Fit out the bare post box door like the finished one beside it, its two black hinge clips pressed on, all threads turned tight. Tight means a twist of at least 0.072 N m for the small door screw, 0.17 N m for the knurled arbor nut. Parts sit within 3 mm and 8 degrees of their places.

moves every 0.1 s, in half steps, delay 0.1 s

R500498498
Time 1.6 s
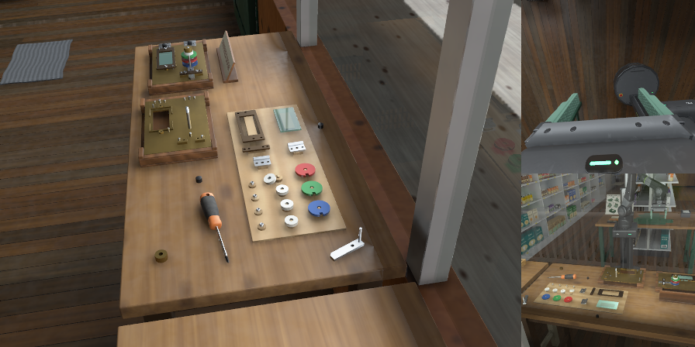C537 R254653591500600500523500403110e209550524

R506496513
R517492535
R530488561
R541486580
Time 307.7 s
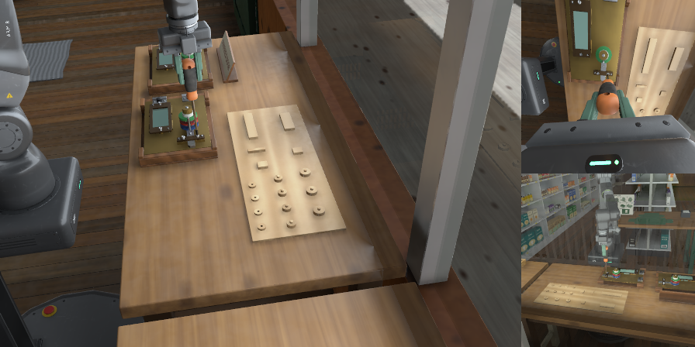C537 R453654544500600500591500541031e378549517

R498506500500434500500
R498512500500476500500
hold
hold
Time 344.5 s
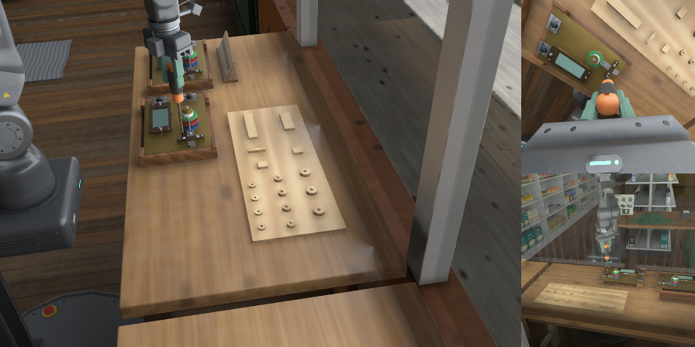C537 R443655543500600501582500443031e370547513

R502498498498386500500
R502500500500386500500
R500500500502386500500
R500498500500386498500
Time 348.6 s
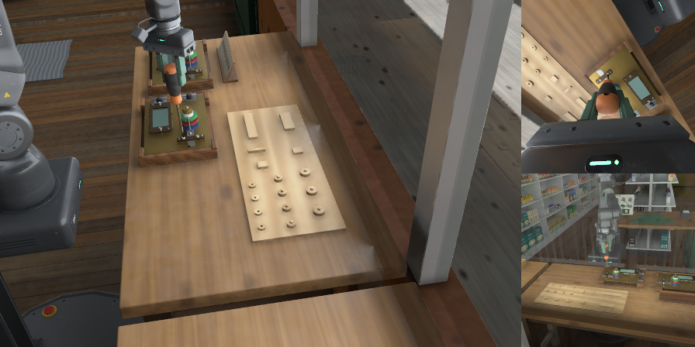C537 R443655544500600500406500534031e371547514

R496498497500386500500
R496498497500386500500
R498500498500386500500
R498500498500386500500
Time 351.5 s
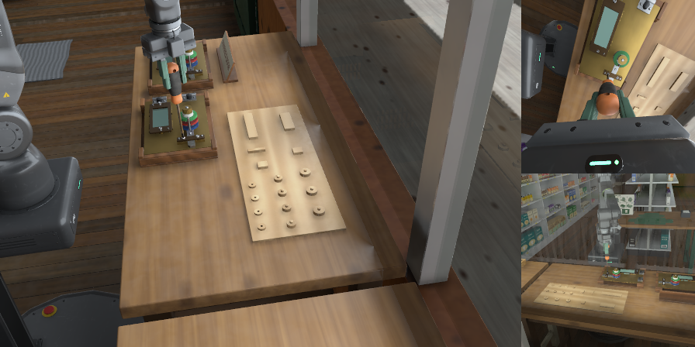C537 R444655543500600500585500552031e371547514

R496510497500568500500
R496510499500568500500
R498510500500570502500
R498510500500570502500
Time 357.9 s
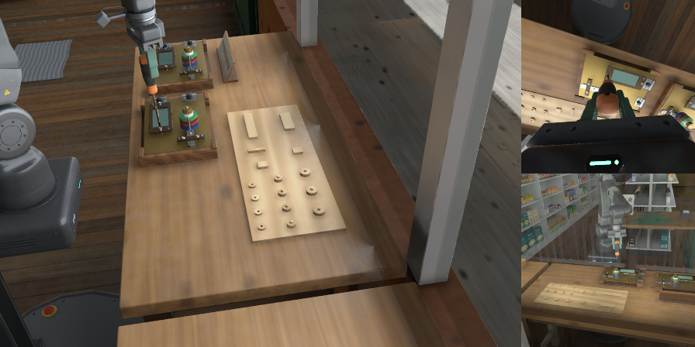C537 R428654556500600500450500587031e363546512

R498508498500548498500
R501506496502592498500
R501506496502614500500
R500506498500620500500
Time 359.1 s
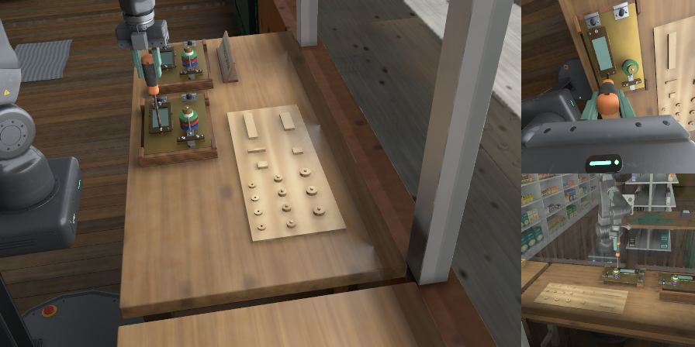C537 R427655555500600500599500486031e363546512

R498506500500618500500
R498506502500620500500
R498506502502620500500
R498506502502620500500
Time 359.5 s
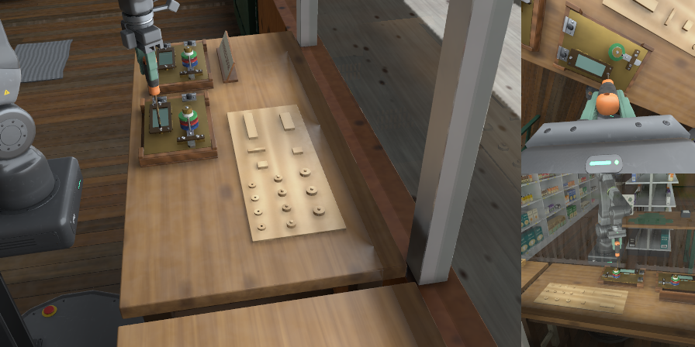C537 R427655555500600500552500414031e363546512

R500506502502620500500
R500506502500620500500
R502506502500620500500
R502506502502618500500
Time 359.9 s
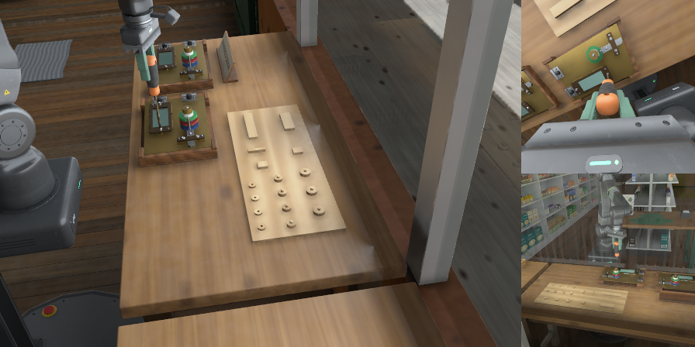C537 R427655556501600500466500406031e363546512

R502506500502618500500
R502506500502620500500
R502506500500620500500
R502506500500620500500
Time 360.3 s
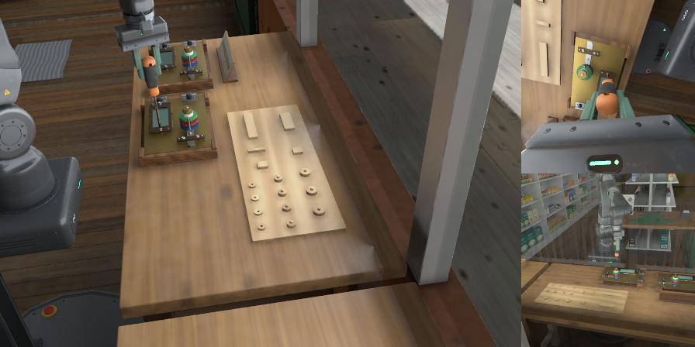C537 R427655556500600500406500466031e363546512

R502506500500620500500
R502504498500610500500
R502498498500564500500
R500492498500510500500
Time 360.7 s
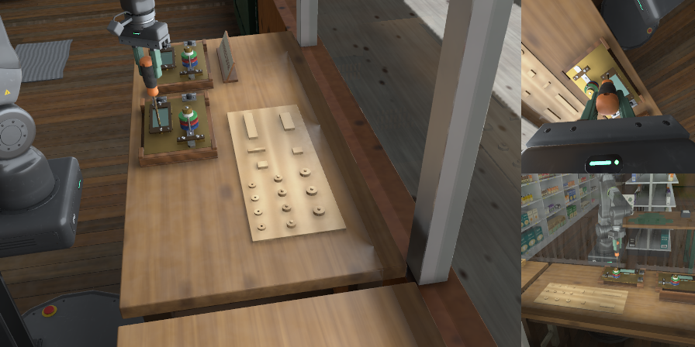C537 R428655556500600500411500545031e364546513

R498490500500450500500
R496494499500408500500
R496498499500390500500
R498500498500386500500
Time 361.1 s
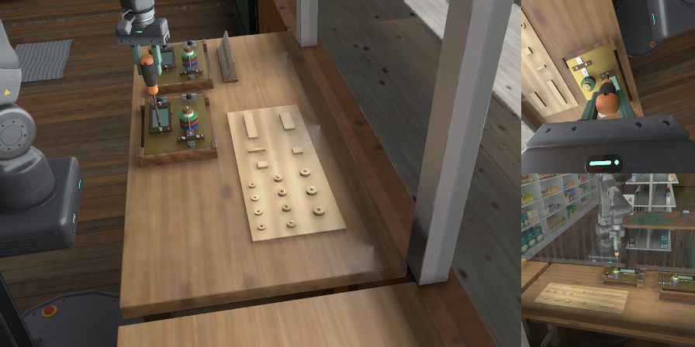C537 R427654556500600500400500503031e363546512

R498500498500386500500
R498500498500386500500
R498498498500386500500
R499498496500386500500
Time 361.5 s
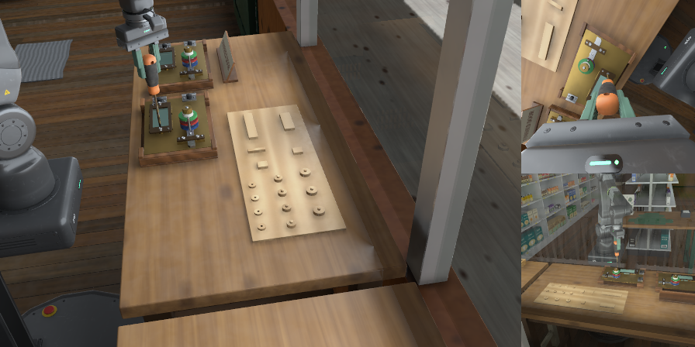C537 R427654556500600500432500426031e363546512

R499500496500386500500
R501500496500386500500
R501498496500386500500
R500498498500386500500
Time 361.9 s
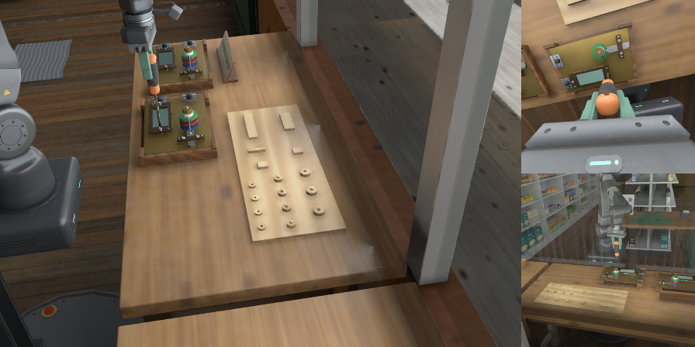C537 R427654555500600500511500401031e363546512

R500500498500386500500
R500500498500386500500
R503498496500386500500
R502498498500386498500
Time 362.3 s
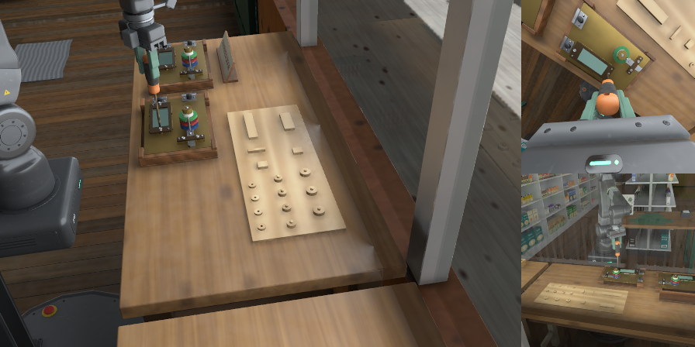C537 R427654555500600500582500443031e363546512

R502500498500386498500
R500500498500386500500
R502498500500386500500
R502498500500384498500
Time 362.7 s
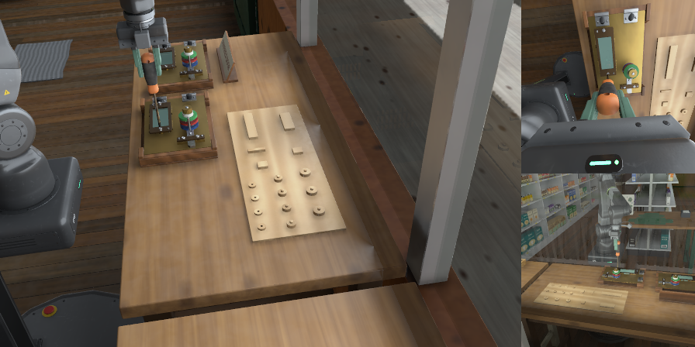C537 R428654555500600500597500524031e363546512

R502500500500384498500
R500500500500394500500
R500506500500434500500
R500512500500476500500
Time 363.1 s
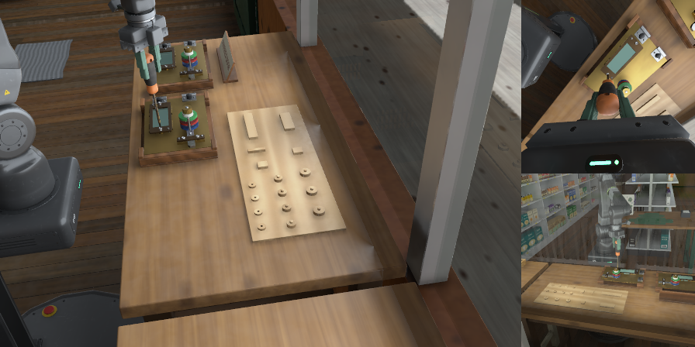C537 R428655555500600500551500586031e363546512

hold
R500506500
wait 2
R498506498500548500500
R498506498500596500500
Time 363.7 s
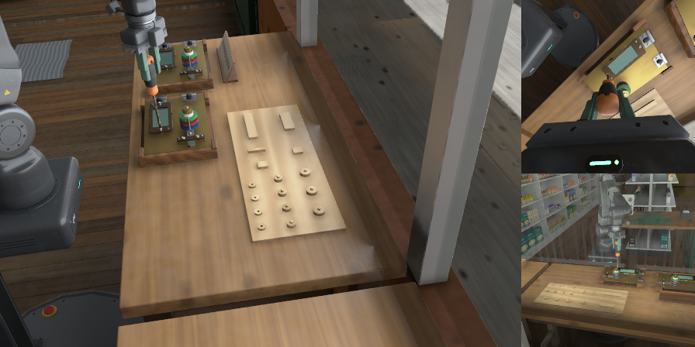C537 R428655555500600500547500588031e364546513

R498506498502616500500
R498506498500618500500
R498506498500618500500
R498506500500618500500
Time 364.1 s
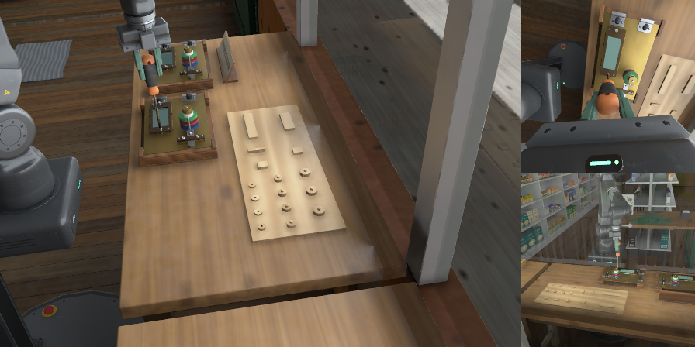C537 R428655555500600500595500531031e364546512

R498506500500618500500
R498506500500618500500
R498506500500618500500
R498506500500618498500
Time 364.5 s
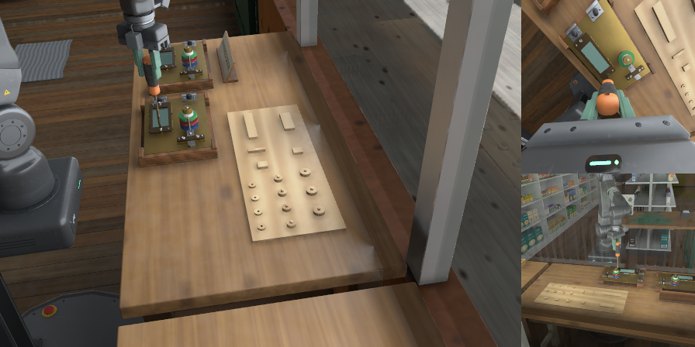C537 R427655555500600500585500448031e363546512

R498506500500618500500
R498506500500618500500
R500506502500618500500
R500506502500618500500
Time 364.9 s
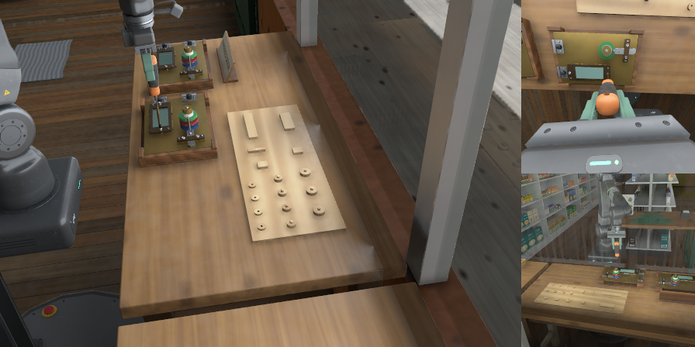C537 R427656555500600500516500401031e363546512

R500508502500618500500
R500508500500618500500
R500508500500618500500
R502508500500618500500
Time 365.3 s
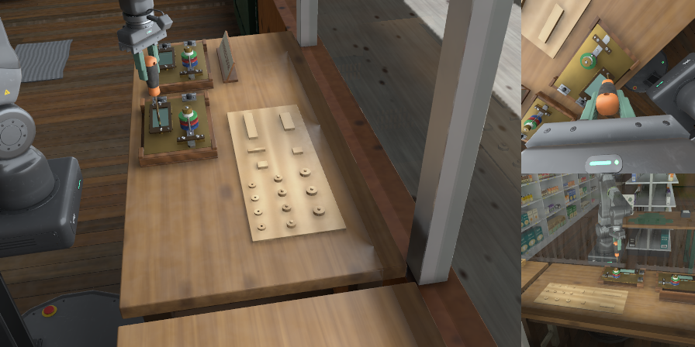C537 R427656556500600500435500424031e363546512

R502508500500618500500
R502508500500618500500
R502508500500618500500
R502506498500610500500
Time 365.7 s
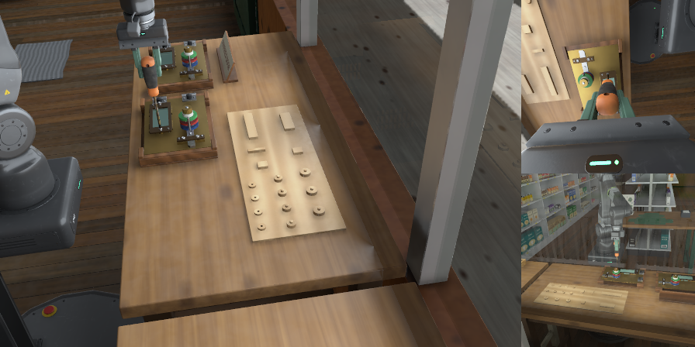C537 R427656556500600500400500500031e364546513

R500500498502566500500
R498494498500510500500
R498492500500452498500
R498494500500408500500
